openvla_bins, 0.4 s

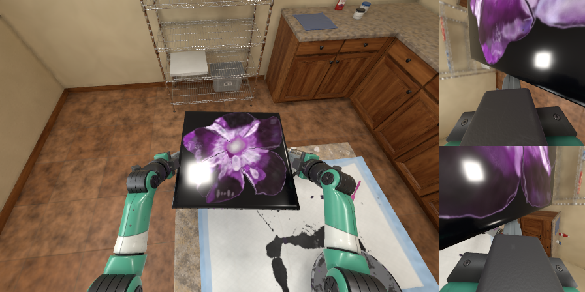R 265 35 710, -17 -25 95, 19 -96 -22, 0. L -156 33 708, 17 -25 95, 18 96 22, 0. Base. Head 0 57. Camera 1783, 0 -54 -84

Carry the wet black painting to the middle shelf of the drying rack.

128 128 128 128 128 128 0 128 128 128 128 128 128 0 130 129 130 128 128
